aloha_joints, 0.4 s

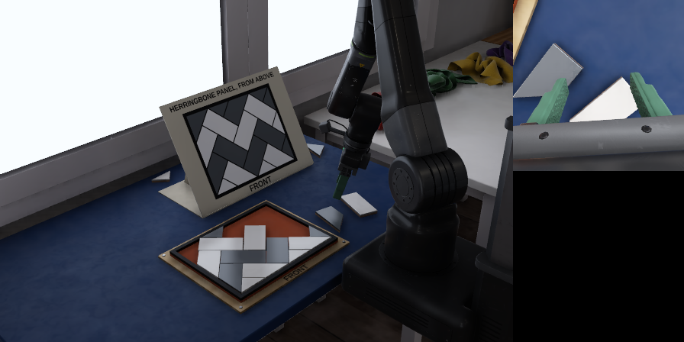R joints 21 36 115 34 23 -84, 382 -129 56, 22 15 -96, 55 -84 -1, 70. Torso joints 492. Base. Camera -539 1053 903, 63 -61 -47, -70 -72 -1
[0.366, 0.632, 2.007, 0.587, 0.409, -1.473, 0.64, 0.492, 0.000, 0.000, 0.000]

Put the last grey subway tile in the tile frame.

[0.707, 0.769, 1.701, 0.621, 0.809, -2.103, 0.64, 0.492, 0.000, 0.000, 0.000]
